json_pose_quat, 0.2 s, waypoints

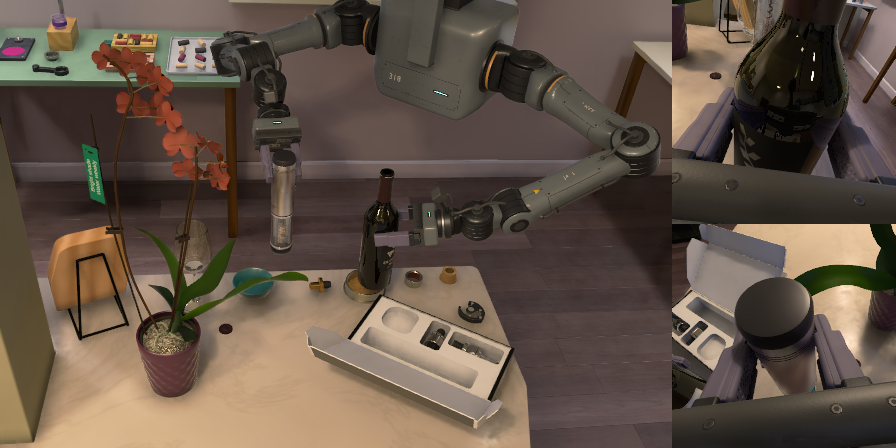R 650 -15 328, 60 65 -46, 73 -68 0, 49. L 517 153 190, 49 -85 -21, -87 -50 -1, 75. Base. Camera 1656 711 1150, -69 -40 -60, -55 83 7
{"right": {"position": [0.650, -0.015, 0.328], "rotation": [0.206, -0.784, -0.342, -0.476], "gripper": 0.049}, "left": {"position": [0.517, 0.153, 0.190], "rotation": [0.313, 0.673, -0.392, 0.544], "gripper": 0.075}, "base": [0.000, 0.000, 0.000]}

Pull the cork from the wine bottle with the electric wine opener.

{"right": {"position": [0.666, -0.044, 0.298], "rotation": [0.206, -0.783, -0.341, -0.477], "gripper": 0.040}, "left": {"position": [0.522, 0.136, 0.189], "rotation": [0.315, 0.671, -0.395, 0.542], "gripper": 0.055}}
